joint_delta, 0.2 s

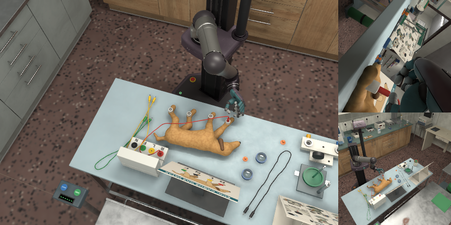R joints -44 74 27 127 11 -108 -106, 305 365 72, 98 11 -15, -11 99 1, 8, tips 17 31 107, 18 63 108, 6 44 74, -10 41 63, -22 40 57. Torso joints 704. Camera 1026 688 1547, -32 -35 -88, -64 77 -7

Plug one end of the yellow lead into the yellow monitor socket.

R493499510508512487496501t500500500i500500501m500500500r500500502l500500500
